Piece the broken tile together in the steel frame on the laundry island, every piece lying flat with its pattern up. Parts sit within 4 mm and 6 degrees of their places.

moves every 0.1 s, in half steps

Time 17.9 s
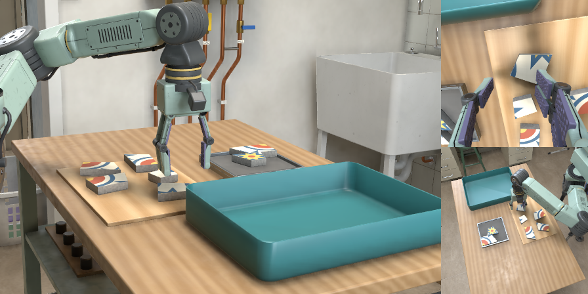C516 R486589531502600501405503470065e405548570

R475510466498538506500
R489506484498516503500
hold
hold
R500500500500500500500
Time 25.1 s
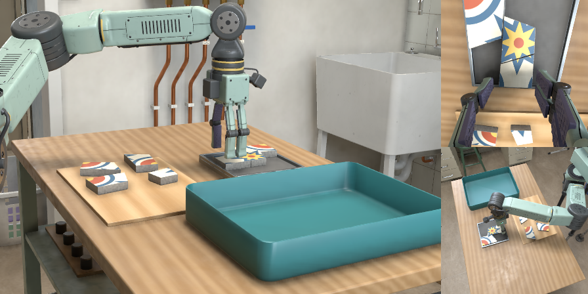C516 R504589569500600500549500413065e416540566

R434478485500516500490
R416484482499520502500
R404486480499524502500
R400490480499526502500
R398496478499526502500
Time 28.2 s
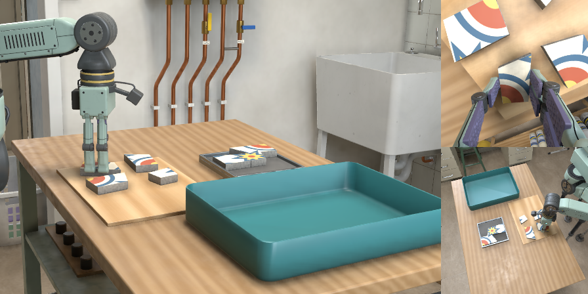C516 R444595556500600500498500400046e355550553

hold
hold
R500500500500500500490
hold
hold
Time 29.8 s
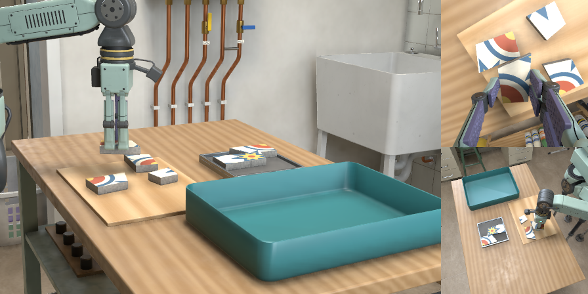C516 R455584561500600499505499400045e365543557

R587486538500482500500
R593490540501482498500
R594494541501480498500
R593502540503480500500
R593506540503482500500
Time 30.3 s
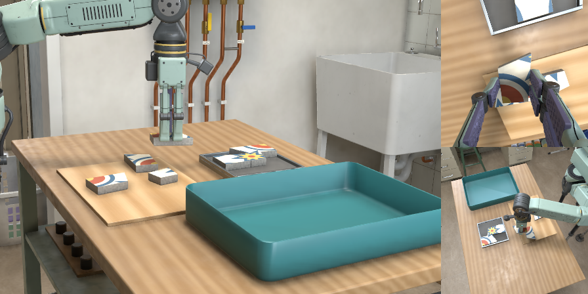C516 R479583572499600499522499402045e389537563

R594512541502482497500
R593516540502480497500
R585518537501482498500
R571516532501486498500
R550514523501490498500
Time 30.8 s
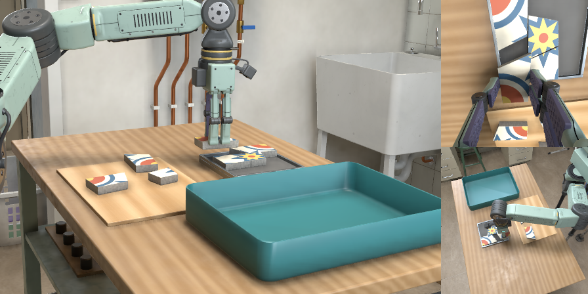C516 R501587581500600499536499407045e411539566

R532510514501494498500
R514506508
hold
R500500500
hold
R500500500
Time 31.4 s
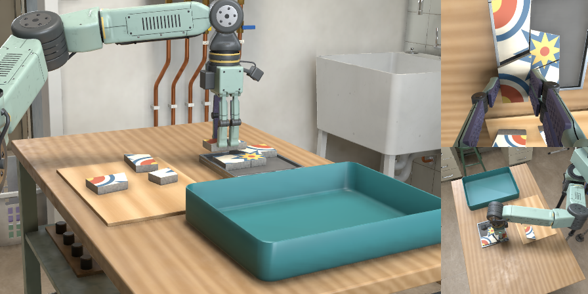C516 R504588583500600499538499408045e416540566

R499504502
R498510503
R499512502
R500514500
R503510500
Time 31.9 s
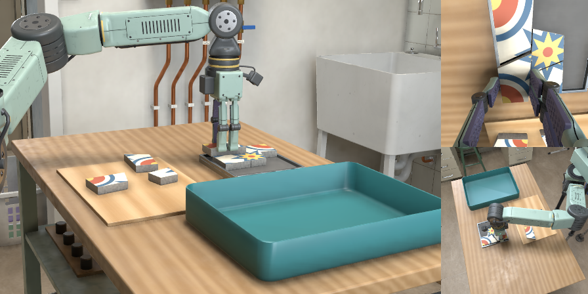C516 R504591583501600499538499408045e415541567

R506508499
R504506498
R501504498
R499504502494500498500
R499506504486500495500
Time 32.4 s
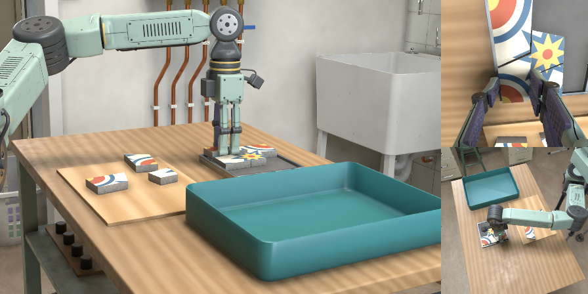C516 R504593583501600496538496408045e416543567

R498506506483500492500
R498504503485500494500
R499502502491500496500
hold
hold
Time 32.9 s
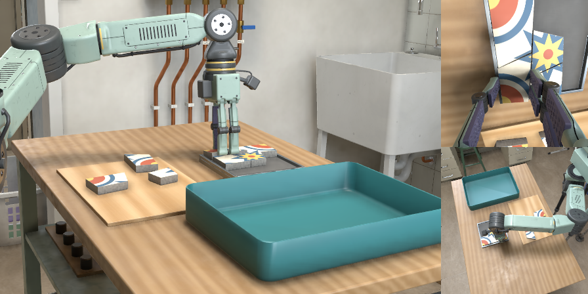C516 R504593584506599488538486408045e414547569

R500500500500500500510
R500500500500500500509
hold
hold
R500498500
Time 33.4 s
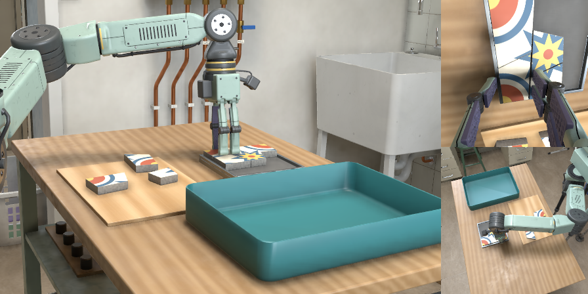C516 R504593584506599488538486408055e414547569

R500490500
R498480499
R491474496502500501500
R478474493
R456478485503500502500
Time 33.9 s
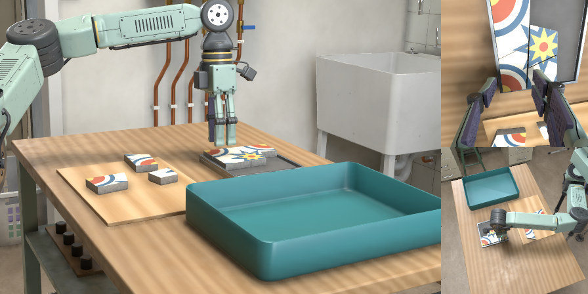C516 R501588583505599489538488408055e412544568

R437484477506502502533
R419488471508502503500
R409494468508502503500
R407502467506502505500
R407510467506502505500
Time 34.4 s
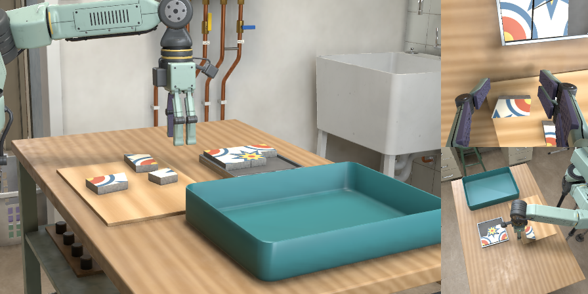C516 R478587574502600496536496407078e391539565

R415516470505502504500
R427520474505502504500
R446520482
R468514489500500503500
hold
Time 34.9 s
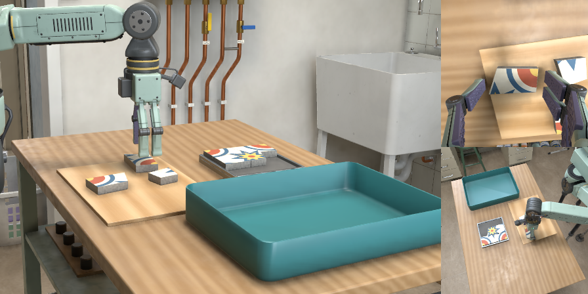C516 R464591569500600500536500407088e374539560

R496502499
hold
hold
R500512500
R501522498
R501526498
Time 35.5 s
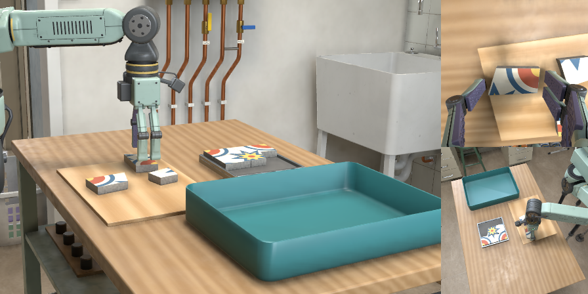C516 R464593569500600499536500407088e374540560

R500524500
R500518500
R500508500
R500502500
R500500500500500500485
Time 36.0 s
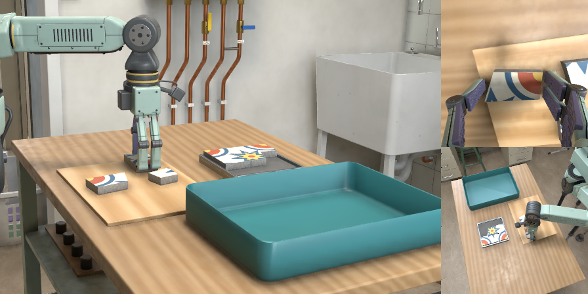C516 R464597569500600499536499407088e374542561

hold
R500500500
hold
hold
hold
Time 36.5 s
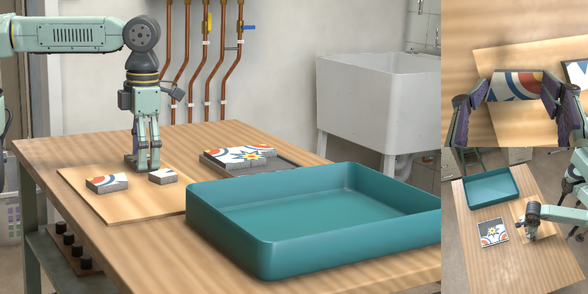C516 R464597569500600499536499407079e374542561

R500500500500500500490
hold
hold
hold
hold
R500494500
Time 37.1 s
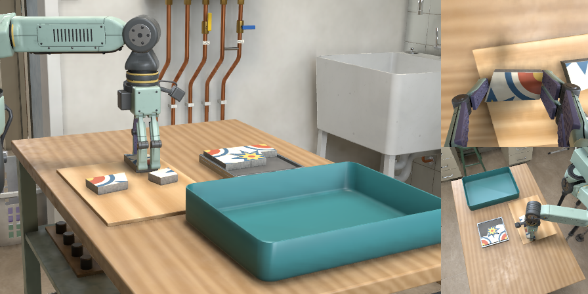C516 R464597569500600499536499407079e374542561

R500486500
R500474500
R502466501500502500500
R510464500500508500500
R524466495500518500500
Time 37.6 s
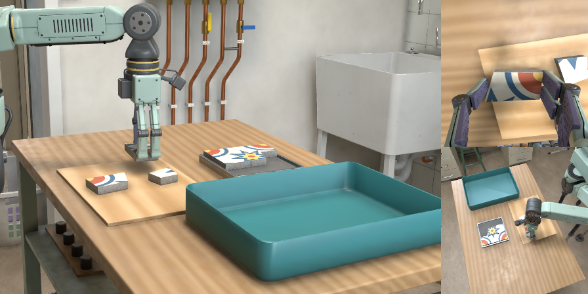C516 R464590569500600499533499406079e375540560

R546472489502536501500
R567476488500552500500
R586482485500566500500
R596488482500574500500
R600496480501576498500
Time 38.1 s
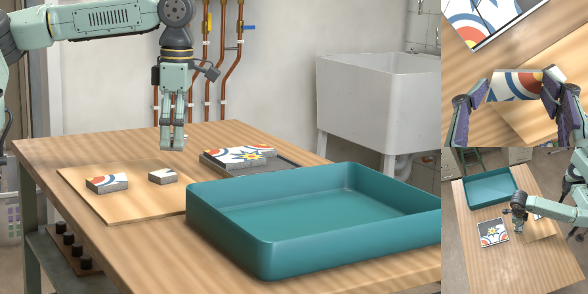C516 R483584566499600499484499401079e395540566

R602500482501578498500
R602508482501578498500
R597514481501578498500
R589520482501570498500
R578520486501560498500
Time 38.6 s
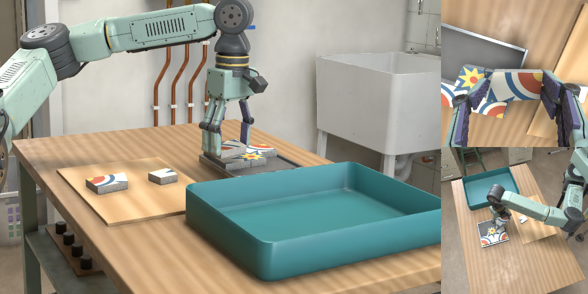C516 R509587561499600500424499435079e422546568

R556516489500542497500
R535512494500528497500
R514506498501512498500
R504502501500504500500
hold
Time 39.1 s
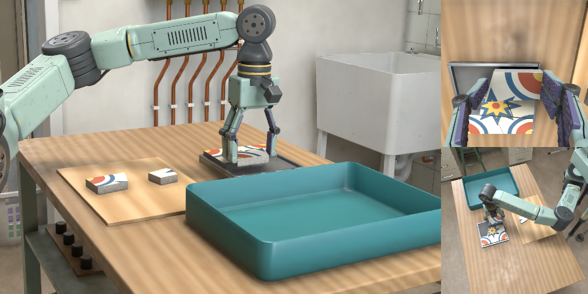C516 R518590559499600500411499454079e430549567

hold
R500504500
R500508500
R499512502
R499512502
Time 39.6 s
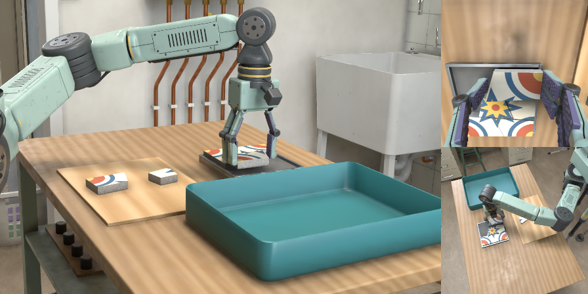C516 R518591560499600500411499454079e430550567

R500512503
R499508504
R499504504
R499504502
R500508500
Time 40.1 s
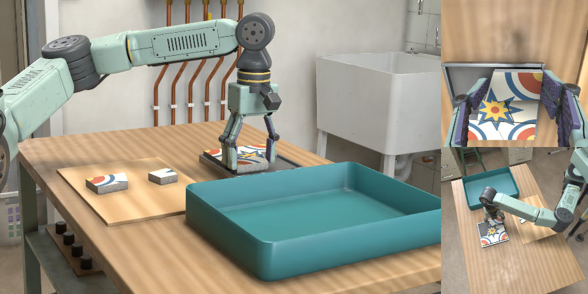C516 R517594560500600499411499454079e430551567

R500510500
R498508499
R498506499
hold
hold
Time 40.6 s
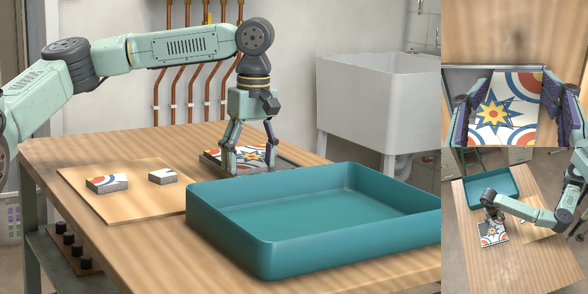C516 R517596560499600500411499454079e429552568

hold
R500500500500502500510
R500500500500502500509
R500500500500500500500
hold
R500494500
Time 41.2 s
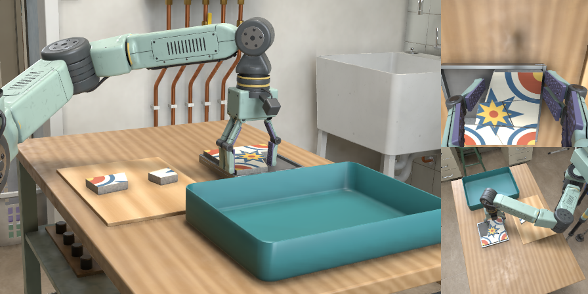C516 R517596560499600500411499454088e429552568

R500484500
R494472498500504500500
R484464495500512500500
R467464490500528500500
R448470483500546500500
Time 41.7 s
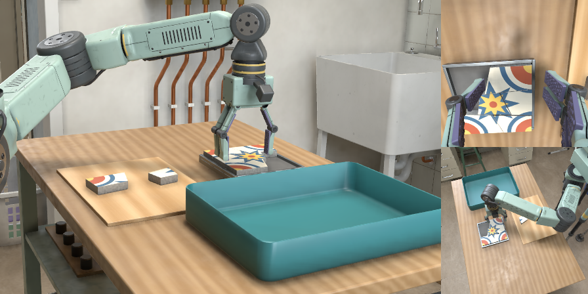C516 R514589559500600500407500464088e427549568

R426478479500562500463e434492511
R414486475500574500500e417484507
R405496470500582500500e411496508
R405504470499582502500e410496502
R411512472499578502500e416502499
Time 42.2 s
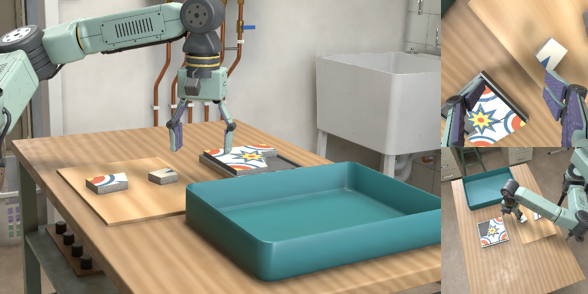C516 R491586552501600501404501529088e405547569

R418516476499570502500e426512499
R437518480499554502500e441506495
R458516486498536503500e458494493
R476510492499520502500
R491504498499508502500
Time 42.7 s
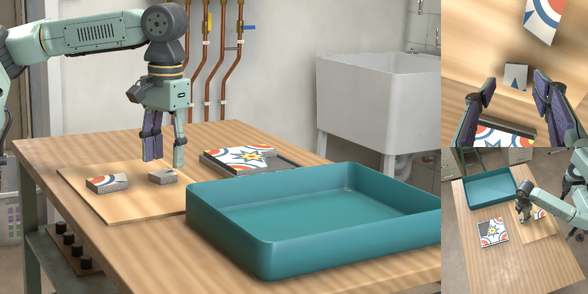C516 R477590547501600500426500567053e390548568

hold
hold
hold
R501512498
R503522500
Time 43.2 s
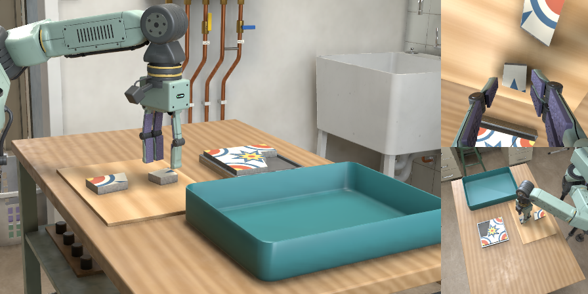C516 R477591547500600500427500568051e391548568

R502524501
R500520500
R500514500
R500506500
R500502500
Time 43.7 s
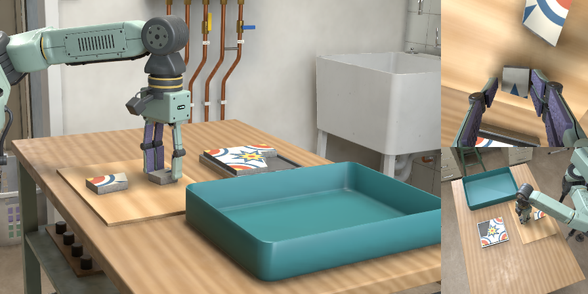C516 R477595547500600500427500568051e391551569

R500502500500500500484
hold
hold
hold
hold
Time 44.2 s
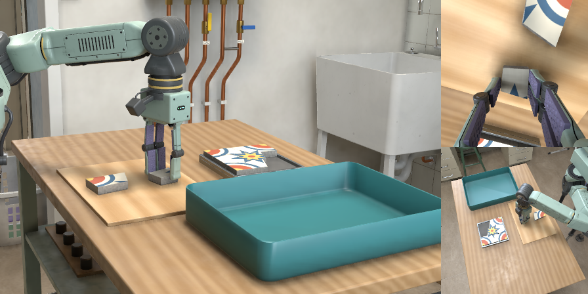C516 R477595547500600500427500568042e391551569

hold
hold
R500500500500500500490
hold
hold
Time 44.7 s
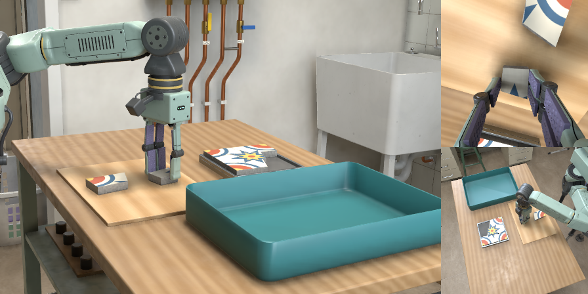C516 R477595547500600500427500568042e391551569

hold
hold
R500492500
R500484500
R500474500
R500468500
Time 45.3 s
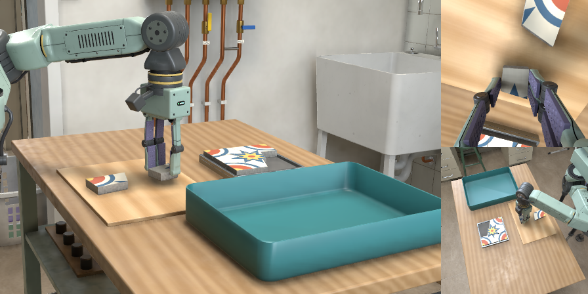C516 R477592547500600500427500568042e391550569

R506466505500490500500
R516470509500478500500
R530476517500458500500
R541480526500438500500
R553482533500418500500e536452485
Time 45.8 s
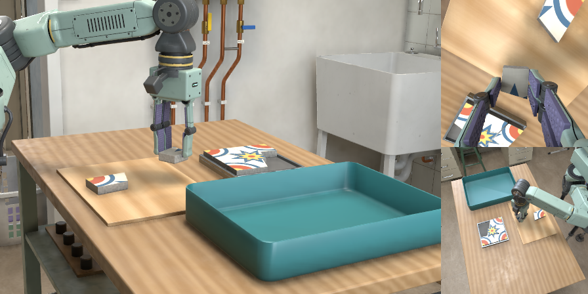C516 R482585551500600500410500543042e396543567

R559486537501408498500e545460487
R563490540501406498500e554488498
R565496539501404498500e558496499
R564500541501404498500e560510503
R561500539501406498500e558506499
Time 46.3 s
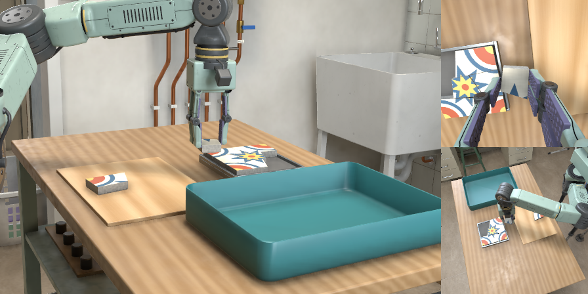C516 R499583561500600499408500460042e410538566

R563500540501402498500e559494492
R564500538503404500500
R565502539503404500500
R564506541501404498500e566516492
R564512541501402498500e568524494
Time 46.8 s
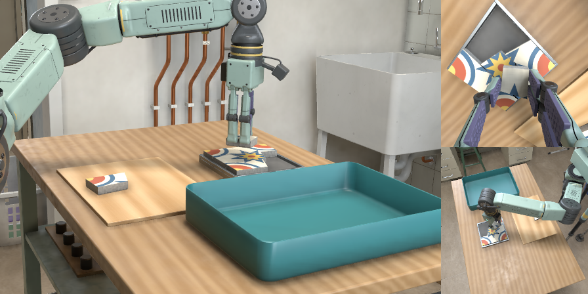C516 R516583572500600500474499403042e427538563

R561518539501406498500
R557518533503412500500
R548520529503426500500
R536516522501446498500
R522510514501468498500
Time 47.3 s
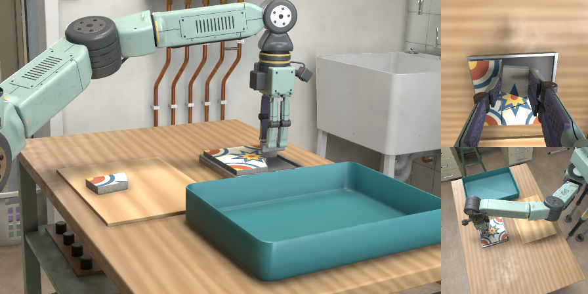C516 R529588580500600500544500410042e443542559

R510504507501486498500
R502502501500496500500
hold
hold
R500504500500500500500
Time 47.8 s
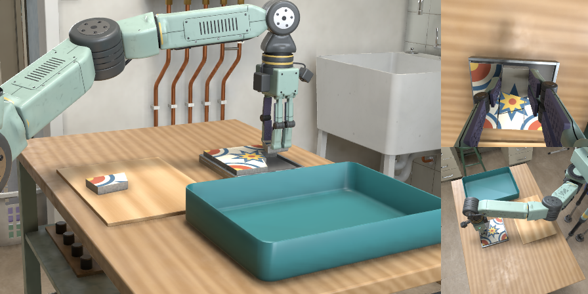C516 R530588581500600500550500414042e444542559

R498510499500498500500
R498514499
R498514499
R497512500
R494508501
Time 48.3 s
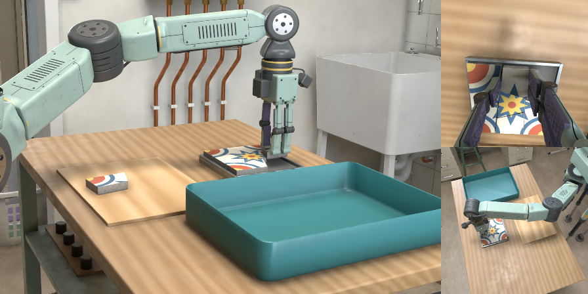C516 R530591581500600500551500414042e443543560

R497506500
R498504499502500501500
R501506498506500505500
R502504497514500508500
R504504495516500509500
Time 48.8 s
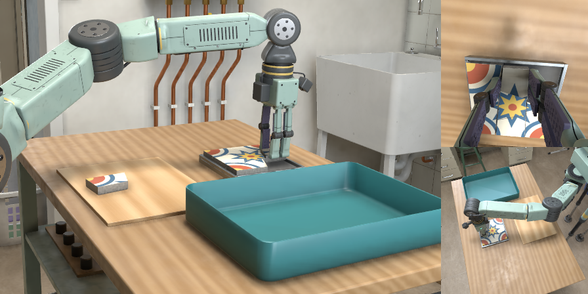C516 R530593581497600504551505414042e444543559

R502502497516500509500
R501500498509500504500
hold
hold
hold
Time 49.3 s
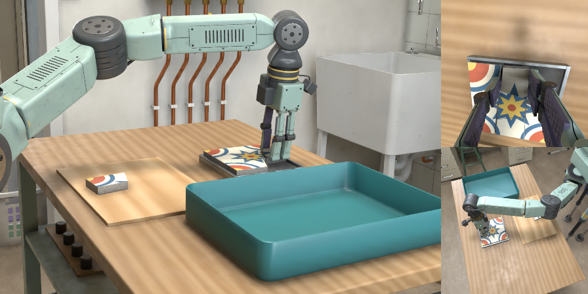C516 R530593580493599512551514415042e446541557

R500502500500500500510
R500500500500500500509
hold
R500500500
R500500500
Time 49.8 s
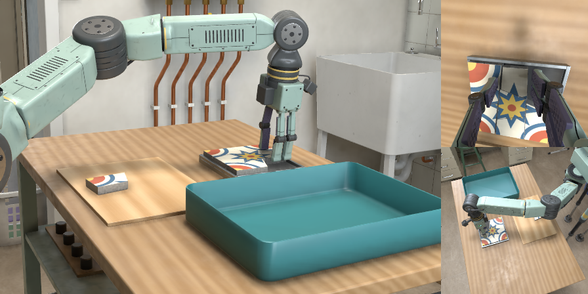C516 R530593580493599512551514415052e446541557

R500490500
R498480499
R489476494
R478478489
R458480476498498499500
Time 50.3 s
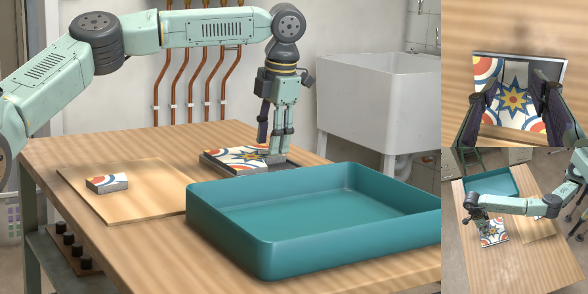C516 R528589579493599512551514415051e443539557

R439482464496496499510e430482520
R423488456496496499500e417498530
R413490452496496499500e410508532
R407492447494496498500e403502525
R405494446494494498500
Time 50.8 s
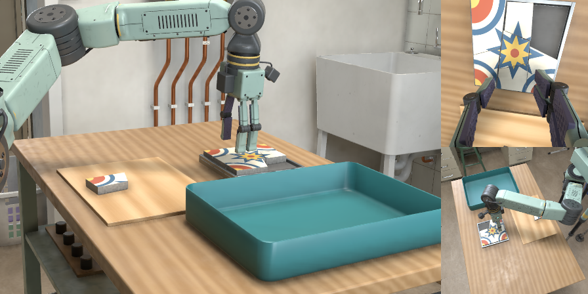C516 R508586568495599509554510416061e421537564

R405498446494494498500
R409500448493496500500e416520514
R407502447493496500500e421534515
R409502448494496498500e418524506
R409502448496496499500
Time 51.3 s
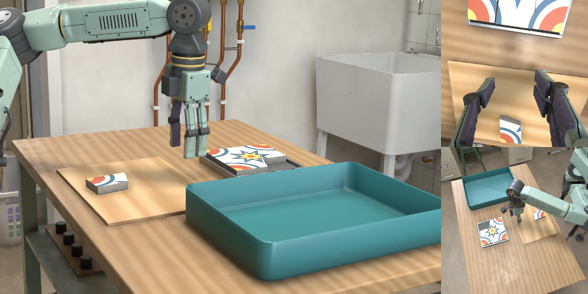C516 R483586553498600505557505418061e397540566

R409506448494494501500
R409512448493494500500
R409514448494496498500
R416514452496496499500
R429514458494496501500e429508474
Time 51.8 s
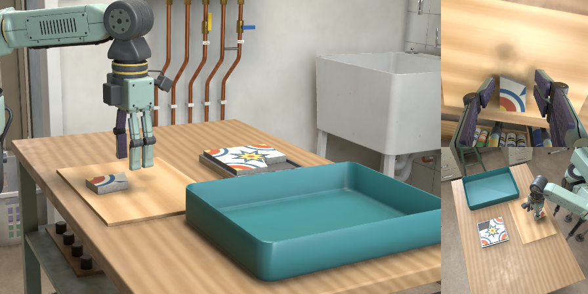C516 R460588540500600502561502421061e374543561

R450512470e450500477
R469508481
R484504491497500500500
hold
hold
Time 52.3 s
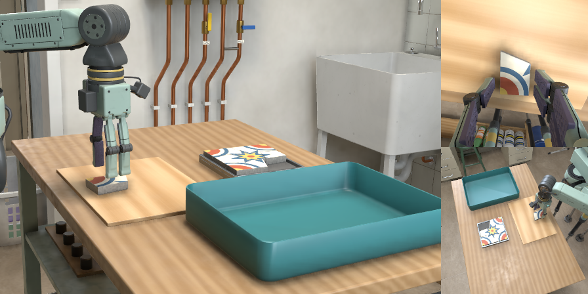C516 R452590535500600500562500421061e366544558

hold
R500510500
R500520500
R500524500
R501520498
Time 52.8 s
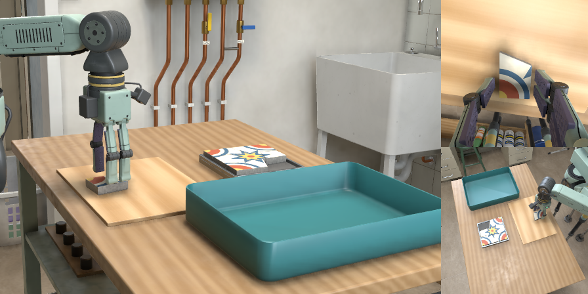C516 R452593535500600500562500421061e366545558

R500514500
hold
R500502500
R500500500500500500484
hold
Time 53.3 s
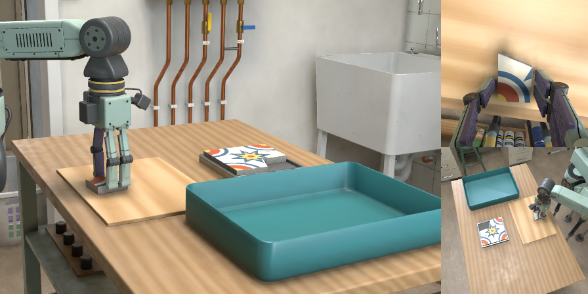C516 R452595535500600500562500421061e366546559

R500500500
hold
hold
hold
hold
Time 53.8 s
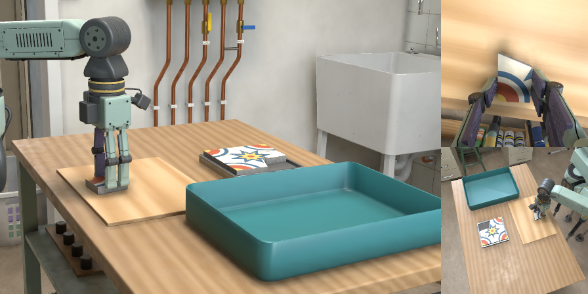C516 R452595535500600500562500421052e366546559

R500500500500500500490
hold
hold
hold
hold
R500494500
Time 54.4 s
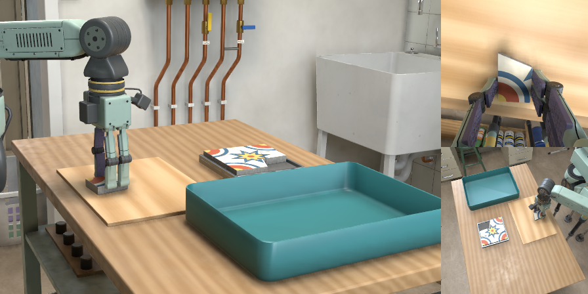C516 R452595535500600500562500421051e366546559

R500486500
R500474500
R502466501
R508466503500510500500
R520470507500522500500
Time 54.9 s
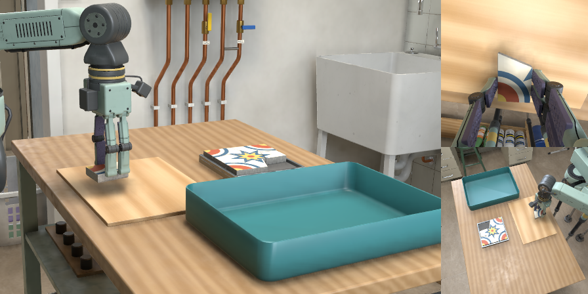C516 R453589535500600500560500420051e367544558

R539474515500544500500
R557480523500564500500
R573484530500582500500e584520538
R581488532501594498500e583502526
R585492534501598498500e581496519
